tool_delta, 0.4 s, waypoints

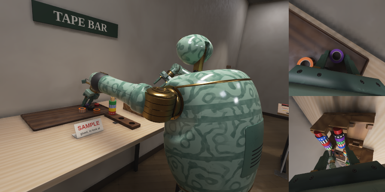R 122 189 1251, -70 68 -20, 66 53 -53, 52. L -366 318 1007, -48 86 16, 35 2 93, 50. Base. Camera 345, 2 22 97, 100 -8 0

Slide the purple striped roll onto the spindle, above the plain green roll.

R500500500 L497499504500500499491 B500500500
